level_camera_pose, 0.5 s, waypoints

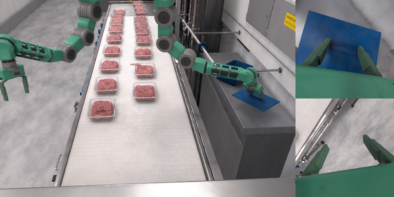R -648 697 1142, 5 98 -20, -51 -14 -85, 104. L 713 946 1526, 48 80 36, 60 -1 -80, 79. Base. Camera 2000, 0 54 84, 100 0 0
R338674536505598480449486415104 L678737631548580536560499420079 B500500500

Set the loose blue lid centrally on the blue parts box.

L678705620560580502504500400070
